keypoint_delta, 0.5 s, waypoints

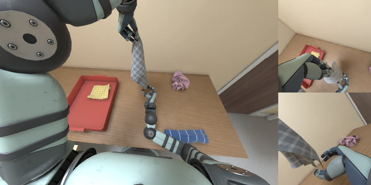R 46 497 373, -56 3 83, 83 0 56, 36, tips 13 15 104, 20 64 105, 5 63 105, -8 34 56. L -9 194 402, 53 84 -4, 73 -48 -49, 0, tips 13 -35 105, 20 -40 105, 6 -40 107, -9 -36 47. Base. Head 5 55. Camera 638, 0 82 57, 100 0 0

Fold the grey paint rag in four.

R500500500509499506493499495t500505500i500495500m500496500r500500501 L500500500t502477490i496511495m498512493r500500500 B500500500
